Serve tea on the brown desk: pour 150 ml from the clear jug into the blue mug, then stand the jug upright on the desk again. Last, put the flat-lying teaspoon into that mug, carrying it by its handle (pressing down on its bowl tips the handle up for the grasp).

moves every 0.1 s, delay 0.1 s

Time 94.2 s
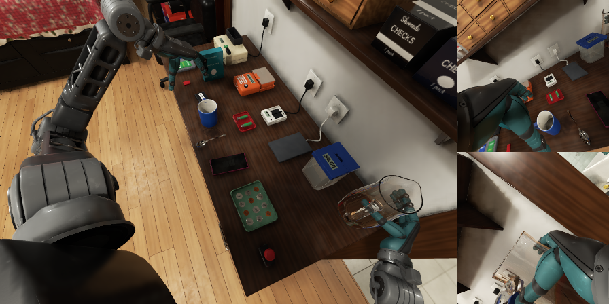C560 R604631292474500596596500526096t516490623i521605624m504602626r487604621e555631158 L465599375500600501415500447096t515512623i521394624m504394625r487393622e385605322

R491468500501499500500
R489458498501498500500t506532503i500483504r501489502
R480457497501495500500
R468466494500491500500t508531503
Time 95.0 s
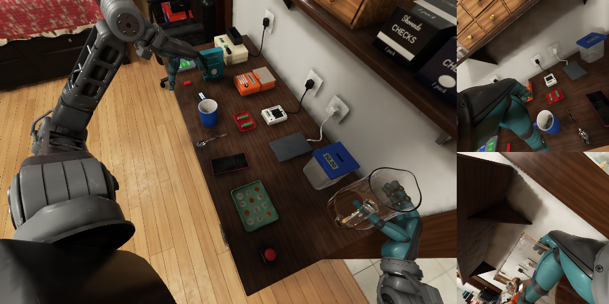C560 R582610287456500590590500544096t513491623i520605624m503603625r486605621e557627149 L465599375500600501415500447096t515512623i521394624m504394625r487393622e385605322

R455486492500486500500
R458486492500487500500
R465488493500489500500
R473490495500491499500
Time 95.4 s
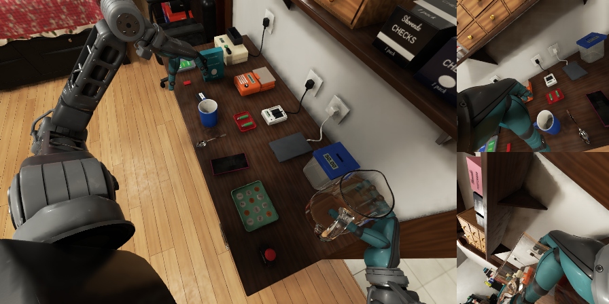C560 R563605283440500580580501560096t513491623i520605624m503602625r486605621e563618142 L465599375500600501415500447096t515512623i521394624m504394625r487393622e385605322

R485494498
R496496500500498500500
hold
hold
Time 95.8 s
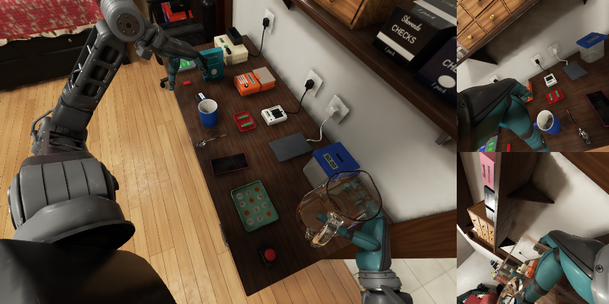C560 R557604282436499576576500564096t513491623i520605624m503602625r486604621e566613140 L465599375500600501415500447096t515512623i521394624m504394625r487393622e385605322

hold
Rt506531503i500484504r501489502
hold
R501497501
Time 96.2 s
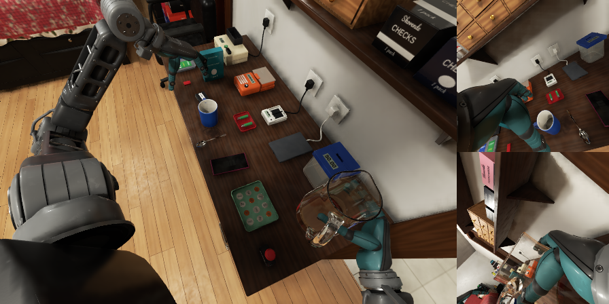C560 R557604282435499576576500565096t514490623i520606624m503602625r486604621e567612140 L465599375500600501415500447096t515512623i521394624m504394625r487393622e385605322

hold
hold
hold
hold
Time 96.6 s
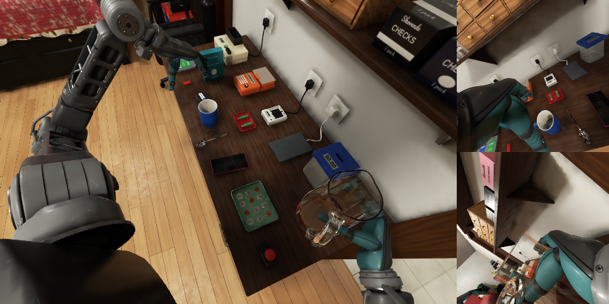C560 R557604282435499576576500565096t514490623i520606624m503602625r486604621e567612140 L465599375500600501415500447096t515512623i521394624m504394625r487393622e385605322

B501506501
Rt504531503r502489502 B503517504
B505530507
B508542509
